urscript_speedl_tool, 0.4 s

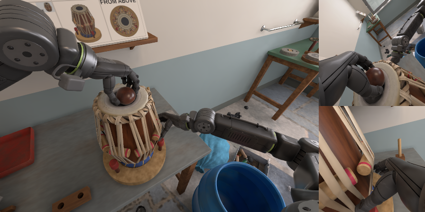R -19 442 338, -76 57 -30, -37 -1 93, 81, tips 13 -11 103, 18 89 104, 3 90 105, -10 90 102, -24 88 85. L -87 218 276, 10 99 10, -71 14 -69, 43, tips 13 -12 105, 18 -66 106, 3 -68 105, -11 -62 102, -23 -62 92. Base. Head -14 43. Camera 1290, 0 68 73, 100 0 0

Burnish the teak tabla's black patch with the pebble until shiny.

speedl(in_tool([0.001, -0.001, 0.000, 0.00, 0.00, 0.00]), a=5) # right
rq_move(0) # right
set_thumb([0.000, 0.000, 0.000]) # right
set_index([0.000, 0.000, 0.000]) # right
set_middle([0.000, 0.000, 0.000]) # right
set_ring([0.000, 0.000, 0.000]) # right
set_little([0.000, 0.000, 0.000]) # right
speedl(in_tool([0.003, 0.022, -0.002, 0.00, 0.00, 0.00]), a=5) # left
rq_move(167) # left
set_thumb([0.003, -0.020, -0.011]) # left
set_index([0.000, 0.014, -0.007]) # left
set_middle([0.001, 0.007, -0.003]) # left
set_ring([-0.001, 0.003, -0.002]) # left
set_little([0.000, 0.000, 0.000]) # left
set_base([0.000, 0.000, 0.000])
set_head([0.00, 0.00])
